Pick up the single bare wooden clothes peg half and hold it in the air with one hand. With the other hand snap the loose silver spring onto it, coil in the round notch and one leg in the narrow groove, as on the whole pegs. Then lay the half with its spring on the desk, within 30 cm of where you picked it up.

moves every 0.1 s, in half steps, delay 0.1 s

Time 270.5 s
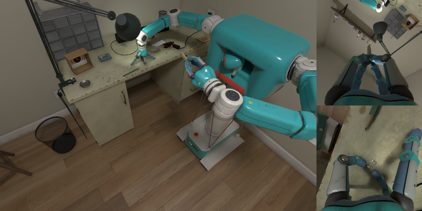C550 R472694525500600500458500591021t500483611i596500609m500517611r404500609e530626566 L531591384454496589486599497003t500508622i506500623m500491623r495500623e626600321

Lt502476481i473496479m502540454r527494478
Lt502476481i473496479m502540454r527494478
Rt500505500i501500499m500495501 Lt502476481i473496479m502540454r527494478
Lt502476481i473496479m502540454r527494478
Rt500505500m500495500 Lt502476481i473496479m502540454r527494478
Rt500505500m500494500 Lt502476481i473496479m502540454r527494478
Rt500505500m500494500 Lt502476481i473496479m502540454r527494478
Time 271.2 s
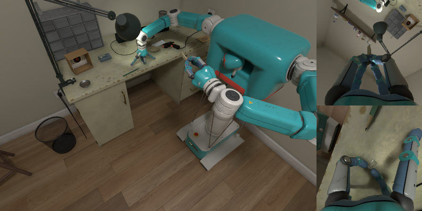C550 R472694525500600500458500591012t500488611i595500610m500513611r404500609e530626566 L531591384454496589486599497003t500508622i506500623m500491623r495500623e626600321

Rt500505500 Lt502476481i473496479m502540454r527494478
R502500499t500501499m500498498 Lt502476481i473496479m502540454r527494478
Rt500503497i499500500m500494495r502500502 Lt502476481i473496478m502540453r527494478
Rt500503496i497500503m500494494r505500504 Lt502476481i473496478m502540453r527494478
R501500502t500504497i495500504m500492495r506500505 Lt502476481i473496479m502540454r527494478
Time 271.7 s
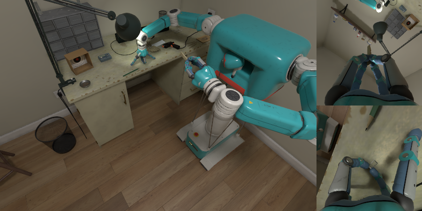C550 R472694525500600500458500591007t500490612i594500611m500511612r404500609e530626566 L531591384454496589486599497003t500508622i505500623m500491623r495500623e626600321

R501502502i495500503m500493496r506500505 Lt502476481i473496479m502540454r527494478
Ri495500504r505500504 Lt502476481i473496479m502540454r527494478
Lt502476481i473496479m502540454r527494478
Ri495500504 Lt502476481i473496479m502540454r527494478
Lt502476481i473496479m502540454r527494479
